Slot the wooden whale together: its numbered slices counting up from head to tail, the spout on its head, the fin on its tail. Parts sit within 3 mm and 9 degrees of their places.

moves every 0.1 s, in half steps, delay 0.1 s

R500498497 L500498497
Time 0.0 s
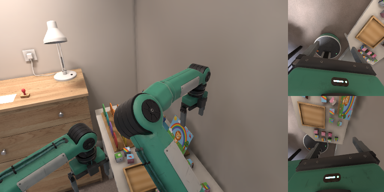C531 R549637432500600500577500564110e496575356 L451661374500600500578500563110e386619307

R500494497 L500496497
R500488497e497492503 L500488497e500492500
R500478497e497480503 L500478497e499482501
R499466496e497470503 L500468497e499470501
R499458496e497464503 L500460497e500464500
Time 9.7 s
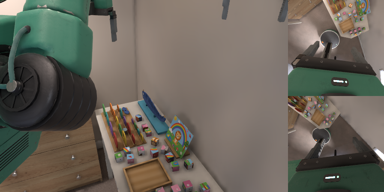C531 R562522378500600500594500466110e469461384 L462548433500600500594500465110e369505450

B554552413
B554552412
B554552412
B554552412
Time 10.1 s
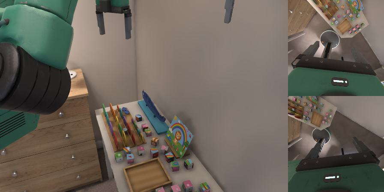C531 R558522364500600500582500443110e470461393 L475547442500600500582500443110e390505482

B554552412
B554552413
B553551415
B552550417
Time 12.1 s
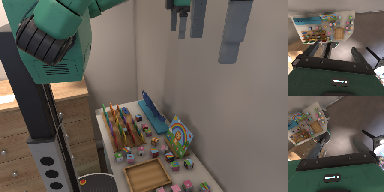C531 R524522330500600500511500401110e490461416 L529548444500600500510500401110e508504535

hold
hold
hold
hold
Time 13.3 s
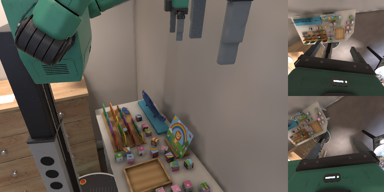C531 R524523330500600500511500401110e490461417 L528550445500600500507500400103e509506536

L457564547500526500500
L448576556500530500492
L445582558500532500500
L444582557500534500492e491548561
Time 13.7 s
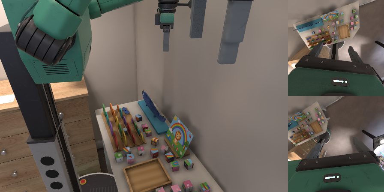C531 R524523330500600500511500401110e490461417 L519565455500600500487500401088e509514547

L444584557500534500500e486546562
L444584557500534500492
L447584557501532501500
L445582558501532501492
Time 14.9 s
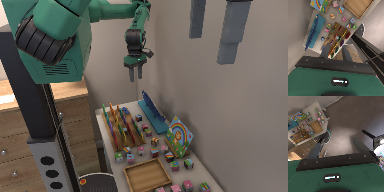C531 R524523330500600500511500401110e490461417 L487618491500600499424500435041e494544581

L444584557500534500500
L447584554500532500495e454532541
L452586549500528500500
L462590539501522499500
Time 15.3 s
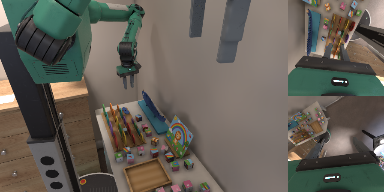C531 R524522330500600500511500401110e490461417 L475639504500600499410500457028e482555592

L473592527501516499500
L485584516500510500500
L493564507
L496540501500500500497
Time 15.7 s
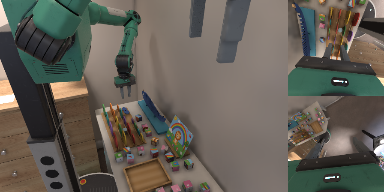C531 R524522330500600500511500401110e490461417 L471655508500600499406500465028e478563594

L497518500501500499497
hold
L499498499500500500500
hold
hold
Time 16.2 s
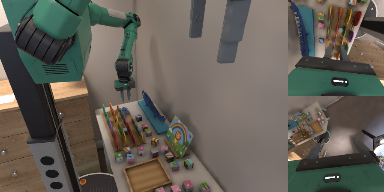C531 R524522330500600500511500401110e490461417 L471659508500600500406500465025e478566593

hold
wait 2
L496498499
hold
hold
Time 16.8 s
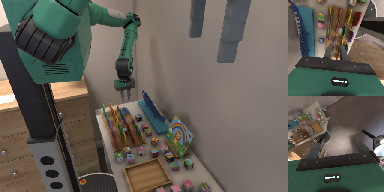C531 R524522330500600500511500401110e490461417 L471659508500600500406500465025e478566593

hold
L499508499
L499522499e507508490
L497544497e507520484
L499560496
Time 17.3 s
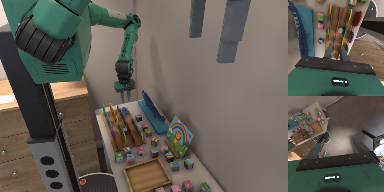C531 R524522330500600500511500401110e490461417 L471662508500600500406500465025e478567592

L499572496
L499578496
L499580496497500500500e480556486
L497578497e474556489
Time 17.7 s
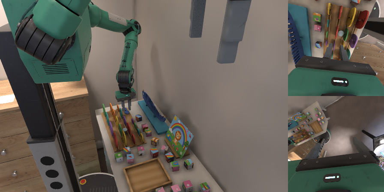C531 R524522330500600500511500401110e490461417 L471678507500600500406500465025e478575588

L497572497
L497562497
L499546499
L499530499
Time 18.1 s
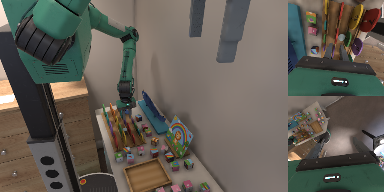C531 R524522330500600500511500401110e490461417 L471692506500600499407499464025e474585585

L500512500
hold
hold
hold
L497508500
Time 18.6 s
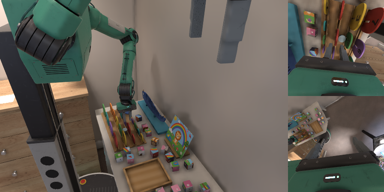C531 R524522330500600500511500401110e490461417 L471695506500600499407499464025e474587584

L499518499
L499526499
L500528500501498499500
L499524501
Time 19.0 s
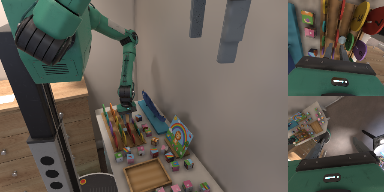C531 R524522330500600500511500401110e490461417 L471700506500600499407500464025e473590582

L497518500500500500500
hold
hold
hold
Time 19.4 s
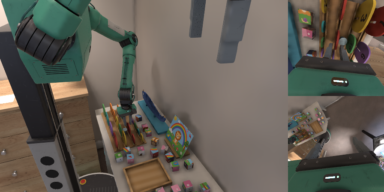C531 R524522330500600500511500401110e490461417 L471702506500600499407500464025e473591581

L499500499500500500475
hold
hold
L499498501
L497490500
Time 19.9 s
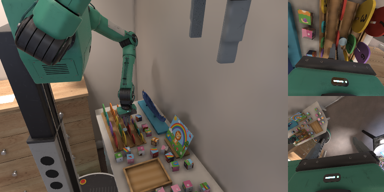C531 R524522330500600500511500401110e490461417 L471703506500600499407500464005e473592581

L497480500
L499466501500494500500e506480511
L500454506500484500500
L503444517500474500500
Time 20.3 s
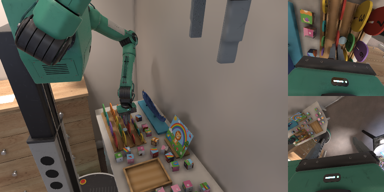C531 R524522330500600500511500401110e490461417 L471699506500600499407500463005e473590583

L506438531500468500500
L510436544500464500500
L513442555500462500500
L515450562500462500500e461450554
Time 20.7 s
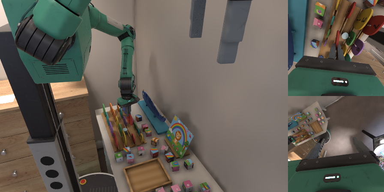C531 R524522330500600500511500401110e490461417 L473686512500600499418499443005e468582592

L516456566500462500500e459448550
L518462568500462500500
L519466569500462500500
L518470571500462500500
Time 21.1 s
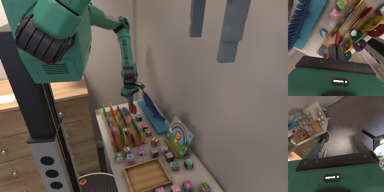C531 R524522330500600500511500401110e490461417 L477677526500600499436499423005e459572603

L518472573501462501500
L519474575503462500500
L519478575501462499500
L519480575500462500500
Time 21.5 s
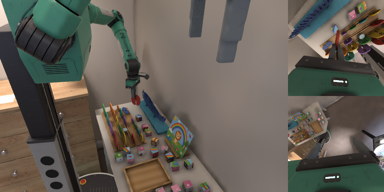C531 R524522331500600500511500401110e490461417 L481671542500600499460499408005e447563611

L521482576500462500500
L519484575500462500500e469468514
L521486576501462499500
L521488576501462499500
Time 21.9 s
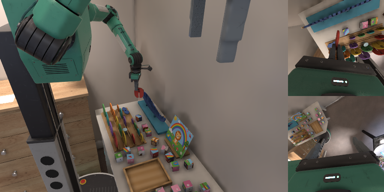C531 R524522331500600500511500401110e490461417 L486668560500600499491499400005e436555616

L518492576500462500500
L519494575500462500500
L520498573501464499500
L516506563503468500500
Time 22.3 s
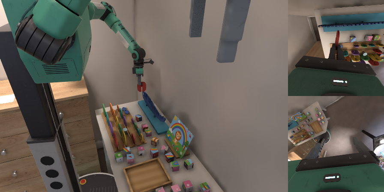C531 R524522331500600500511500401110e490461417 L490666574500600499515499401005e432552618

L512514548501474501500
L507520530500482500500
L503524511
L499520501
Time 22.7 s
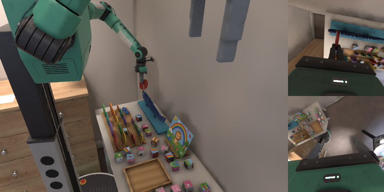C531 R524522331500600500511500401110e490461417 L494669585500600499534499406005e431552618

hold
L497500497
hold
hold
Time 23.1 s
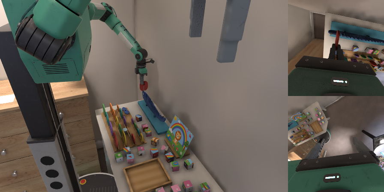C531 R524522331500600500511500401110e490461416 L494672586500600500534499406005e432554617

hold
hold
L500496497
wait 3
L503508497
L507520499
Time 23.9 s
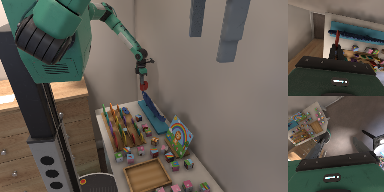C531 R524522331500600500511500401110e490461417 L494672586500600500534499406005e432554617

L504534499
L500542500e530520490
L499540499
L499530499
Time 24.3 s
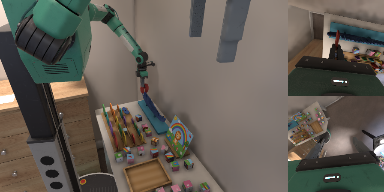C531 R524522331500600500511500401110e490461417 L495679586500600499534499406005e436557616

L497520497
hold
hold
hold
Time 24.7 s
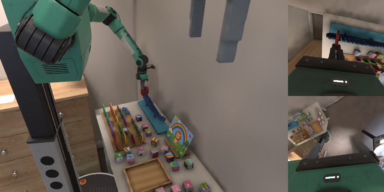C531 R524522331500600500511500401110e490461417 L495683586500600500534500406005e439559615

L494504497
L493508499
L493510499
L496510499
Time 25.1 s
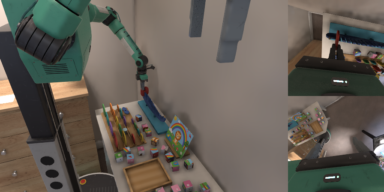C531 R524522331500600500511500401110e490461417 L495684586501600499534499406005e439560615

hold
L497504500
L499504499
L497506497
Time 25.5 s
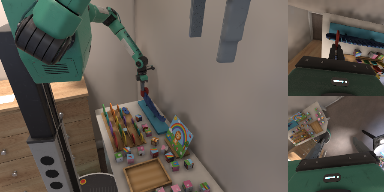C531 R524522331500600500511500401110e490461417 L495686586501600499534499406005e439560614

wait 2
L497500497
hold
L497502497
L497510497
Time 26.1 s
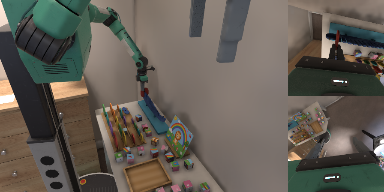C531 R524522331500600500511500401110e490461417 L495686586501600500535500406005e440561614

L497522497
L496532499
L496538499
L496532499
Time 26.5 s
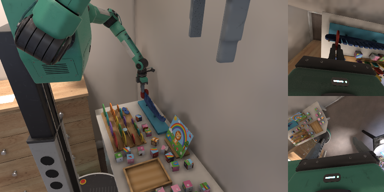C531 R524522331500600500511500401110e490461417 L495690586501600500535499406005e441563613

L496520499
L496510499
hold
hold
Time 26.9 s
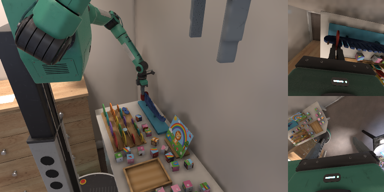C531 R524522330500600500511500401110e490461417 L495695586501600500534499406005e443566612

hold
L497502497
L497500497500500500510
L497500497500500500507
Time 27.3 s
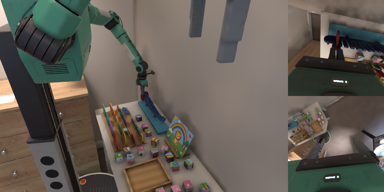C531 R524522330500600500511500401110e490461417 L495695585501600500535499406005e443566612

hold
hold
L497494497
L497484497
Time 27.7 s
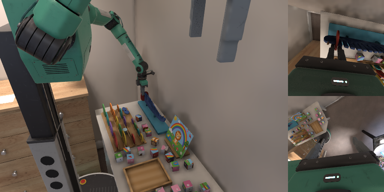C531 R524522331500600500511500401110e490461417 L495695585501600500535499406012e443566612

L499470496
L497454497500502500500
L493444496500508500500e483466514
L477452489500520500500
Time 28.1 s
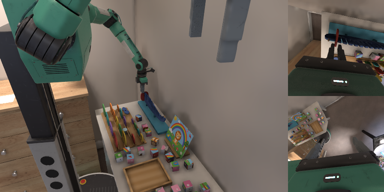C531 R524522331500600500511500401110e490461417 L494688585501600500533499406012e440563613

L460468481500530500500
L449482475500536500500
L446488475500538500503
L446492475500538500500
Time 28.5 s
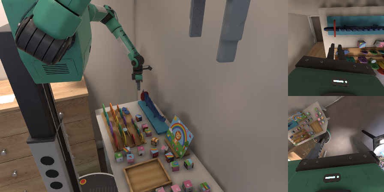C531 R524522331500600500511500401110e490461417 L486682582501600500512499401012e435557616

L446494475500538500500
L445498474500538500500
L445498474499538501505
L445498474500538500500
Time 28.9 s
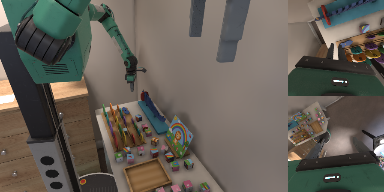C531 R524522331500600500511500401110e490461417 L475682577501600499484499401020e430556617

L445500474500538500500
L445502474500538500500e493496501
L445504476500538500505e497498500
L446504475500538500500
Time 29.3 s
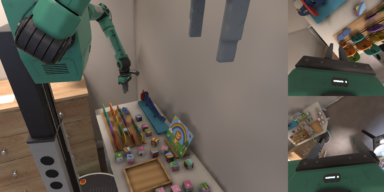C531 R524522331500600500511500401110e490461417 L464682572501600499457499410025e426555618

L446506475500538500500
L446506475500538500500
L443508475501538501500
L446510475500538500500
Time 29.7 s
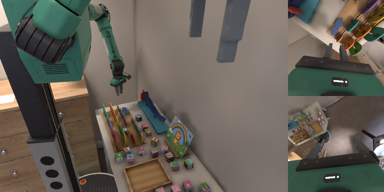C531 R524522331500600500511500401110e490461417 L453684567500600499434499425025e425555618

L446514475500538500500
L449516478500538500500
L452520478500538500500e500524494
L457524481500534500500
